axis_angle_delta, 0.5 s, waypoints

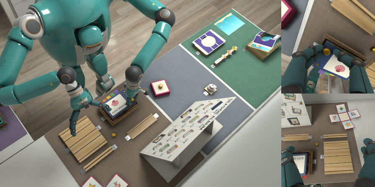R 489 -253 994, 63 -3 -77, -1 -100 3, 126, tips 0 -93 133, 12 92 135, -12 91 135. L 463 -7 878, -1 0 -100, 46 -89 -1, 26, tips 0 22 146, 12 -21 147, -12 -21 147. Base. Camera 913 -425 2016, -34 36 -87, 65 76 6

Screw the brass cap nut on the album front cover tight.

right position: 0.0 0.0 0.0; index: 0.0 0.0 0.0; middle: 0.0 0.0 0.0
left position: 0.1 0.3 0.0; rotation: 0.01 -0.01 1.00 64.4; gripper: 2.6; thumb: 0.0 -0.1 0.0; index: 0.0 0.1 0.0; middle: 0.0 0.0 0.0
base: 0.0 0.0 0.0
